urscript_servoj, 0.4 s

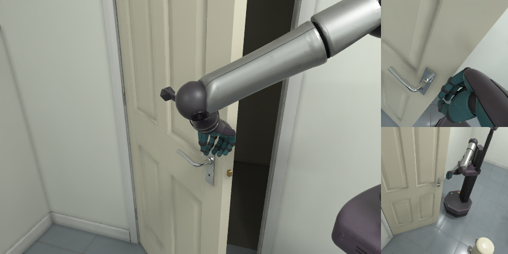R joints -64 32 -11 88 -35 80 140, 431 308 1113, 23 -1 -97, 35 -93 9, 3, tips 16 41 121, 21 56 124, 4 61 124, -12 62 122, -28 64 109. Torso joints 763. Camera -94 657 1467, 80 -44 -41, -49 -87 0
servoj([-1.1231, 0.5614, -0.1940, 1.5333, -0.6148, 1.3877, 2.4454])
rq_move(248)
set_thumb([0.016, 0.041, 0.121])
set_index([0.021, 0.056, 0.124])
set_middle([0.004, 0.061, 0.124])
set_ring([-0.012, 0.062, 0.122])
set_little([-0.028, 0.064, 0.109])
set_torso([0.763])

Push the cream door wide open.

servoj([-1.2063, 0.1613, -0.2513, 2.0577, -0.9404, 1.1403, 2.6014])
rq_move(216)
set_thumb([0.015, 0.032, 0.124])
set_index([0.021, 0.062, 0.125])
set_middle([0.004, 0.061, 0.125])
